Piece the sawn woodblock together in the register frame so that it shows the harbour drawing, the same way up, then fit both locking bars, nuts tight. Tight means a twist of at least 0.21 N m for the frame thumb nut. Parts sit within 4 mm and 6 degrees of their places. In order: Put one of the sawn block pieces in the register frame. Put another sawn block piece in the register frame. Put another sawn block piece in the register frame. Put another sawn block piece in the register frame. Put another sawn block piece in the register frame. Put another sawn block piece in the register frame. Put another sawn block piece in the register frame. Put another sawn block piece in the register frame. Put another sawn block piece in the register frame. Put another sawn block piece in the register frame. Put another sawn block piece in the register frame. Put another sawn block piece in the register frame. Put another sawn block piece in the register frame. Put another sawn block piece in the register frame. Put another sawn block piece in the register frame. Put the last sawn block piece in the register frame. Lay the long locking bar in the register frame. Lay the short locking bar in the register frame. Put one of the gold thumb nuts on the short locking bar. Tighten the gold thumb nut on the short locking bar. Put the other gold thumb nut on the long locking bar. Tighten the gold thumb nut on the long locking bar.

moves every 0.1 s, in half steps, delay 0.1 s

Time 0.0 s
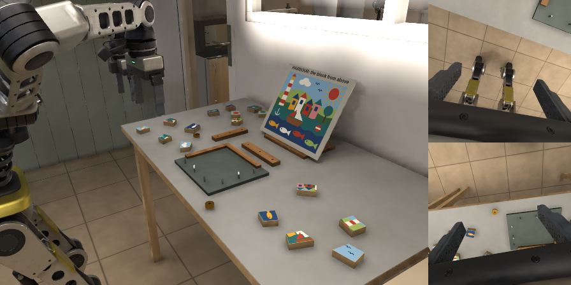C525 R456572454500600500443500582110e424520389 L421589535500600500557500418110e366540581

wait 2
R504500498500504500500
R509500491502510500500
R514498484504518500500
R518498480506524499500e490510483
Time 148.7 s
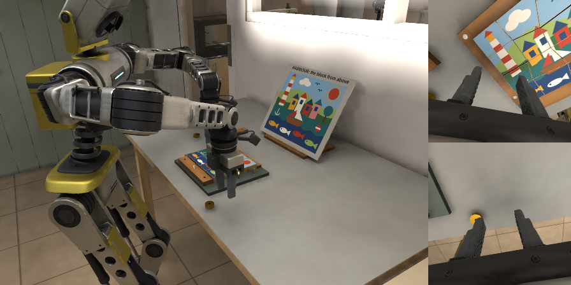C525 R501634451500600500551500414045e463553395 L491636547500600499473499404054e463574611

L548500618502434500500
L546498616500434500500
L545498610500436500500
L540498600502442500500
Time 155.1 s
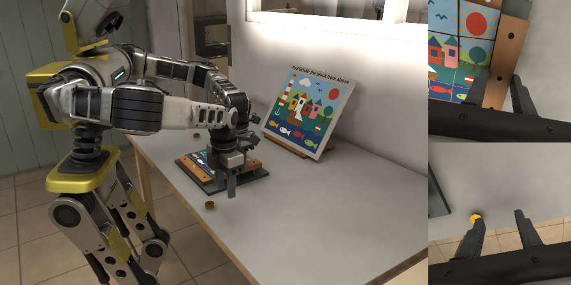C525 R501634451500600500551500414045e463553395 L512641495500600501550500413034e487581562

L500512500
L500510500
L500510500
L500508500
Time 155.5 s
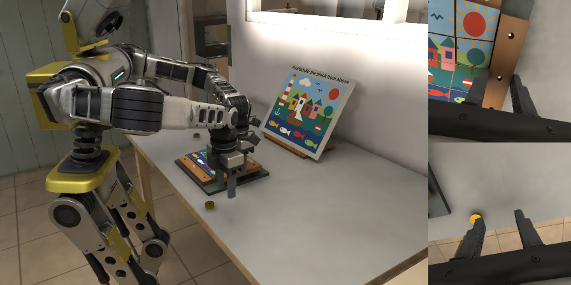C525 R501634451500600500551500414045e463553395 L512643495500600501550500413034e486582562

L500504500
L500502500
hold
hold
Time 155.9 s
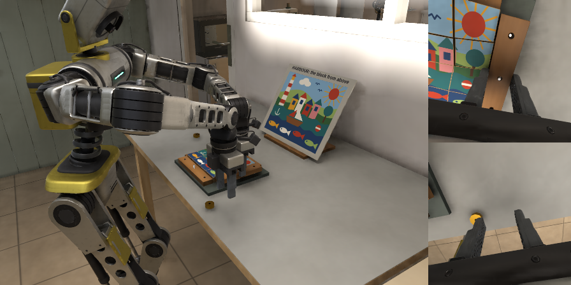C525 R501634451500600500551500414045e463553395 L512644495500600501550500413034e486583562

hold
L500500500500500500510
L500500500500500500504
L500496500
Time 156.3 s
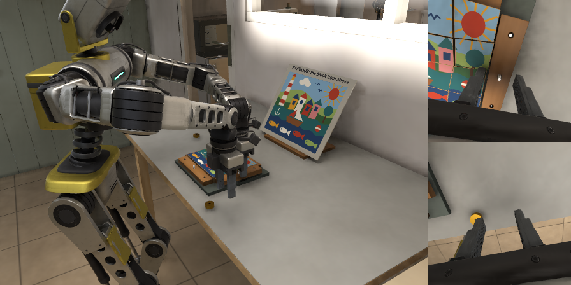C525 R501634451500600500551500414045e463553395 L512644495500600501550500413044e486583562

L500490500
R498500502500496500500 L497478506500502500500
R494502505500484500500 L490464521500508500500
R487504511500468500500 L479462548500516500500e498476555
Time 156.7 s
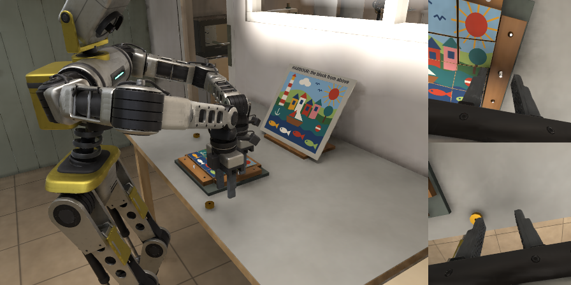C525 R501634451500600500553500415045e463553395 L511641496500600501548500412038e486582562

R478506518500448500500 L463480588500526500500e484480596
R472508523500430500500 L450496618500534500509
R470508523500420500500 L445500628500540502500
R468508523500420500500 L443502629502540502500
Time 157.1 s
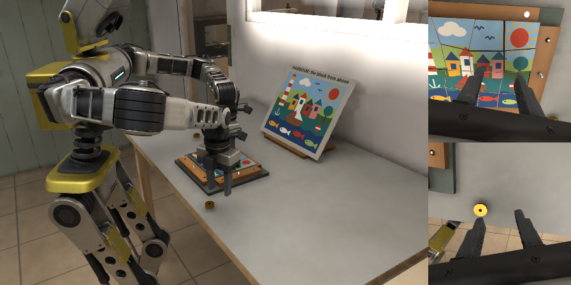C525 R496635455500600500583500445045e464553396 L503637516501600500529500404047e483578581

R468508523500422500500 L443502631502540502500
R472506523500432500500e509496513 L443502631500540502500
R482504516500452500500 L443502631500540502500
R489502509500472500500 L441502631502540502500
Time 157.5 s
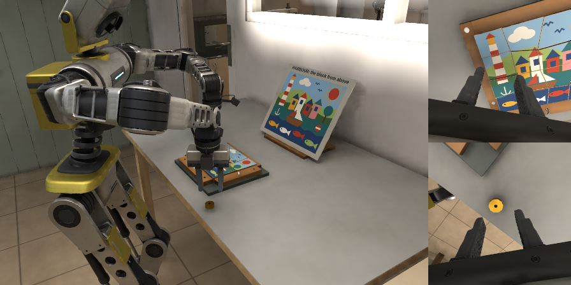C525 R490637460500600500600500495045e466554397 L491637543501600500500500400047e466575607

R494502505500486500500 L443500629502540502500
L445500626500540502500
R500500500 L447502626500540502500
L451500612500536500500
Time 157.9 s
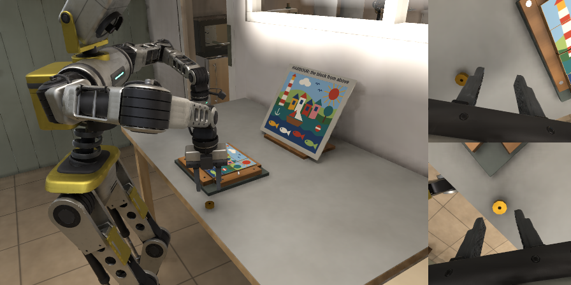C525 R489637461500600500600500504045e466554398 L479637571500600500470500404047e439568625

L462500582500526500500
L477500551502516500500
L493500525502508502500
L499500508
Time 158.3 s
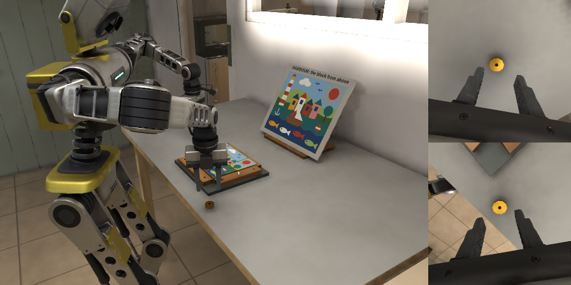C525 R489637461500600500600500504045e466554398 L472637586501600500454500411047e418561629

L500500502
hold
hold
R500520500
R500542498
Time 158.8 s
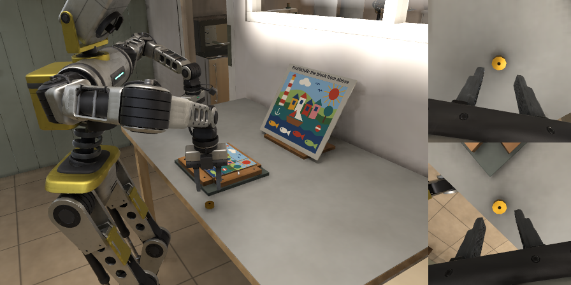C525 R489637461500600500600500504045e466554398 L472637587500600500454500411047e417561629

R500554498
R500552498
R498538500
R500524500
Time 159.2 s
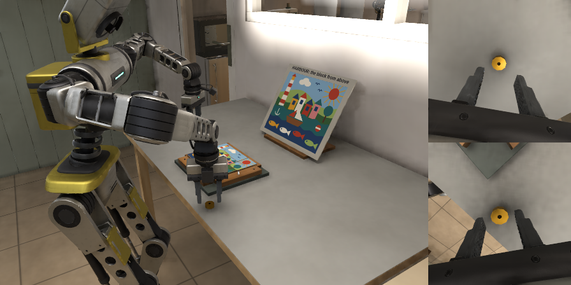C525 R488648460500600500600500504045e468559400 L472637587500600500454500411047e417561629

R500512500
R500506500
hold
hold
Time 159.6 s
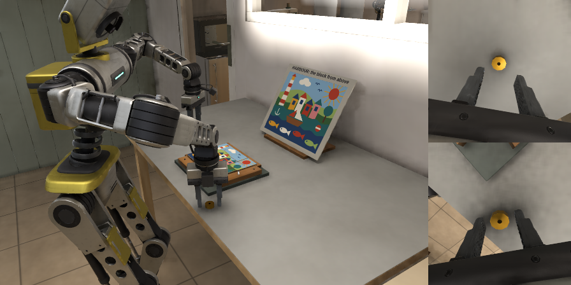C525 R489651460500600500600500504045e468561400 L472637587500600500454500411047e417561629

R500500500500500500475
hold
hold
hold
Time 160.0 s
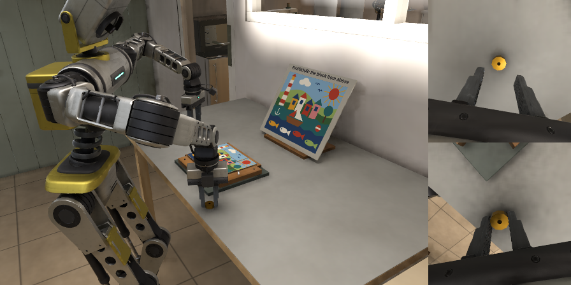C525 R489651460500600500600500504026e468561400 L472637587500600500454500411047e417561629

R500498500500500500494
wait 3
R500478500500500500508
R502454502500496500500
R507436511500478500500e498462500
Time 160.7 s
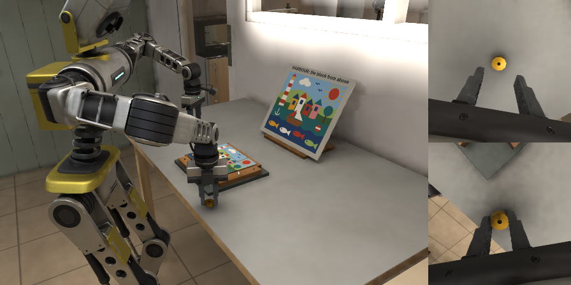C525 R489647460500600500600500504026e468561400 L472637587500600500454500411047e417561629

R514434521500458502500e505458512
R524454534500436502500
R529478543500418500500
R531492547500410500500
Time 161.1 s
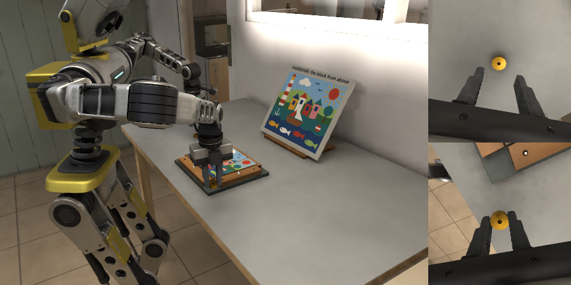C525 R492636466500600500592500540026e469553402 L472637587500600500454500411047e418561629

R531492549500408500500
R531492547500408500500
R531492547500410498500
R531494547500410500500e519498544
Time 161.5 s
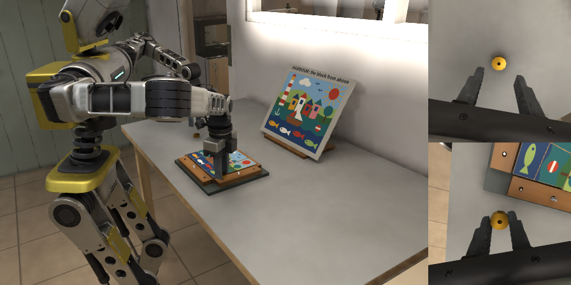C525 R499634476500600500546500589026e475554412 L472637587500600500454500411047e418561629

R531494547500408500500
R533492547500408500500
R531492545502408500500 L500500500
R531492545502412500500
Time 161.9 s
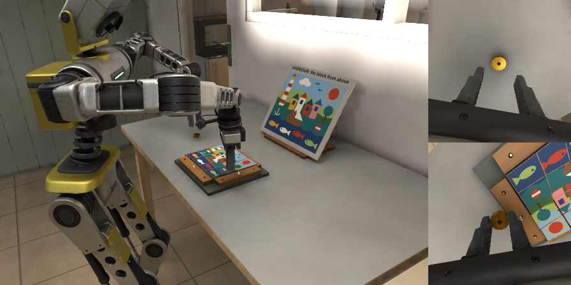C525 R506633486500600500480500598026e479555422 L472637587500600500454500411047e418561629

R526494542500420498500
R519496532500438498500
R514496519500460500500
R507498509500480500500
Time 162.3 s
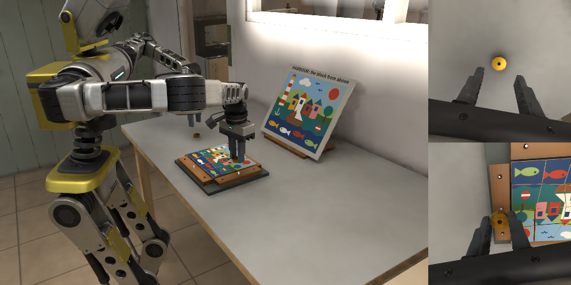C525 R511632494500600500434500575026e481558431 L472637587500600500454500411047e418561629

R502500504
R500500502500498500500
hold
hold
hold
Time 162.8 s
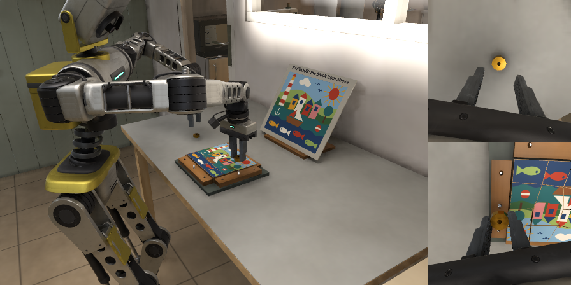C525 R512632495500600500429500571026e481558432 L472637587500600500454500411047e418561629

R500518500500500500504
R500536498
R500540498
R500532500
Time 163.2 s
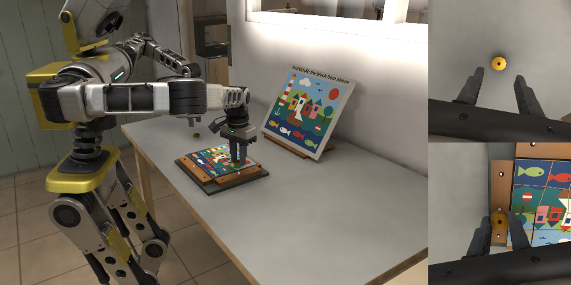C525 R512637495500600500429500571026e482560433 L472637587500600500454500411047e418561629

R500524500
R500514500
R500512500
R500512500
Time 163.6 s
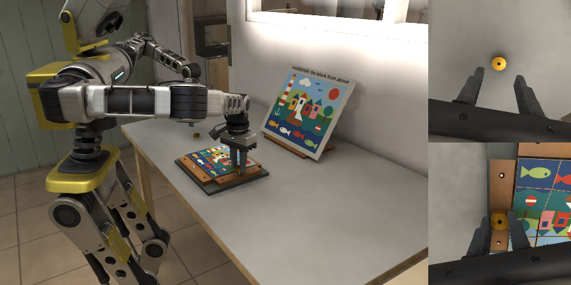C525 R512641495500600500429500571025e482563433 L472637587500600500454500411047e418561629

R500510500
R500506500
hold
hold
R500502500500548500490e500496500
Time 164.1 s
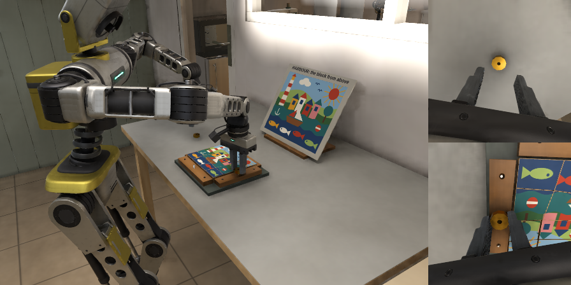C525 R511643495500600500429500571025e482564434 L472637587500600500454500411047e418561629

R500502500500596498500
R500502500500616498500
R500502500500616500500
R500502500500616500500e500494502
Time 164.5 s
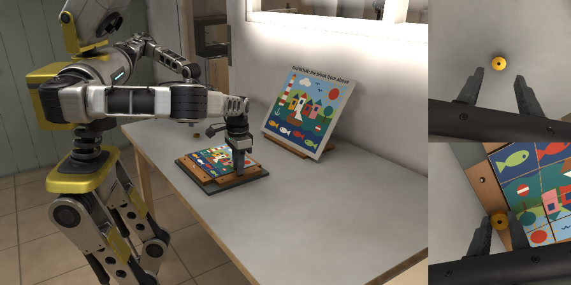C525 R511643495500600500478500597025e482564434 L472637587500600500454500411047e417561629

R500502500500618500500
R500502500500618500500
R500502500500616500500
R500502500500616500500e502492504
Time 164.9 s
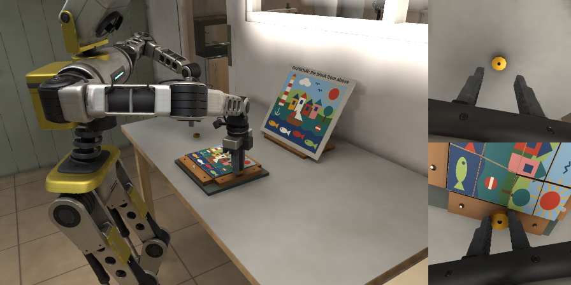C525 R511643495500600500560500580025e482563434 L472637587500600500454500411047e418561629

R500502500500616500500
R500502500500616500500
R500502500500616500500
R500502500500618500500
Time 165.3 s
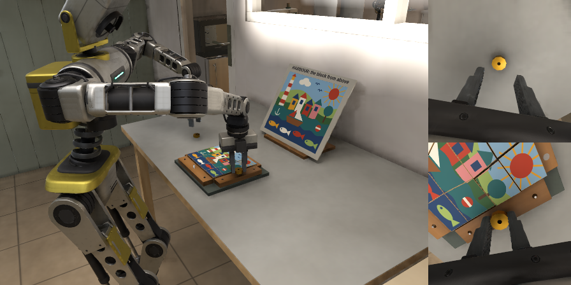C525 R512643495500600500600500507025e482561435 L472637587500600500454500411047e418561629

R500502500500618500500
R500502500500616500500e501490506
R500502500500616500500
R500502500500616500500
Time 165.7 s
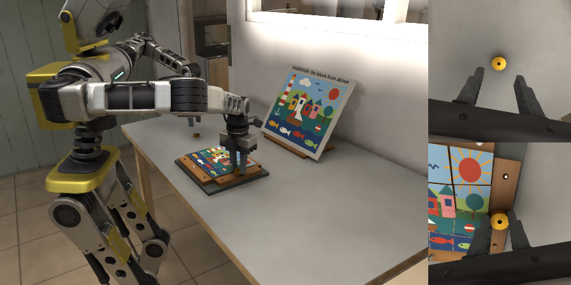C525 R512643495500600500570500429025e482560435 L472637587500600500454500411047e418561629

R500502500500616500500
R500502500500618500500
R500502500500618500500
R500502500500616500500e501488510
